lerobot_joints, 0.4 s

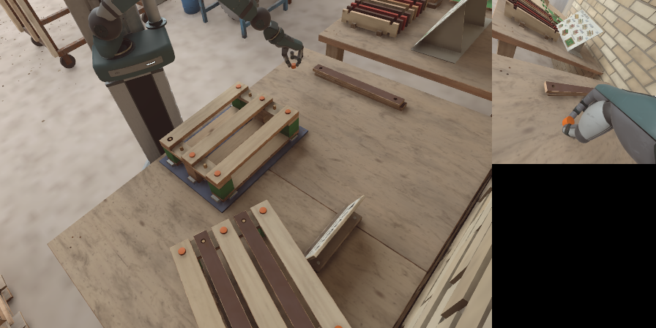R joints -69 51 84 7 0, 287 641 966, 0 1 -100, 36 93 1, 5, tips 15 34 124, 15 63 125, 7 44 63. Torso joints 729. Base. Camera 1323 185 1738, -62 11 -77, 32 94 -12
{"j1.pos": -69.2, "j2.pos": 50.8, "j3.pos": 84.2, "j4.pos": 7.4, "j5.pos": 0.2, "grip.pos": 5, "thumb_x.pos": 15.3, "thumb_y.pos": 33.8, "thumb_z.pos": 124.1, "index_x.pos": 15.2, "index_y.pos": 63.0, "index_z.pos": 124.9, "middle_x.pos": 6.8, "middle_y.pos": 43.9, "middle_z.pos": 63.1, "t1.pos": 728.6, "forward.pos": 0.0, "left.pos": 0.0, "turn_left.pos": 0.0}

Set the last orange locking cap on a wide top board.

{"j1.pos": -63.0, "j2.pos": 39.0, "j3.pos": 103.2, "j4.pos": 0.8, "j5.pos": 0.2, "grip.pos": 0, "thumb_x.pos": 16.3, "thumb_y.pos": 48.2, "thumb_z.pos": 118.9, "index_x.pos": 17.3, "index_y.pos": 48.1, "index_z.pos": 119.9, "middle_x.pos": 6.7, "middle_y.pos": 43.9, "middle_z.pos": 63.1, "t1.pos": 728.6, "forward.pos": -0.1, "left.pos": 0.0, "turn_left.pos": 0.0}
